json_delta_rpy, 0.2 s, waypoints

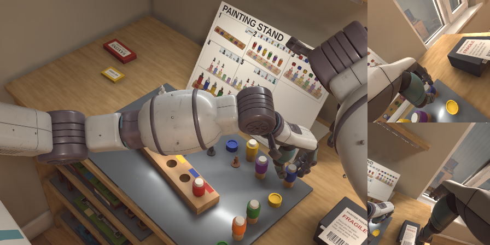R 705 -207 400, 12 1 -99, 99 -10 12, 119, tips 21 -14 152, 30 130 154, 6 130 155. L 765 -53 71, 0 0 -100, -94 34 0, 23, tips 21 -36 153, 34 -79 155, 9 -79 154. Camera 55 -473 997, 46 55 -70, 76 -64 0

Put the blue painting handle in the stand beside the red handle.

{"right": {"position": {"x": 0.0, "y": 0.0, "z": 0.3}, "thumb": {"thumb_x": -0.1, "thumb_y": 0.0, "thumb_z": 0.0}, "index": {"index_x": 0.0, "index_y": -0.1, "index_z": 0.0}}, "left": {"position": {"x": -5.5, "y": 4.7, "z": 32.1}, "grip": 0.07, "thumb": {"thumb_x": 1.9, "thumb_y": -16.2, "thumb_z": -4.3}, "index": {"index_x": -1.5, "index_y": 8.8, "index_z": -2.4}, "middle": {"middle_x": -0.1, "middle_y": 6.9, "middle_z": -2.6}}}
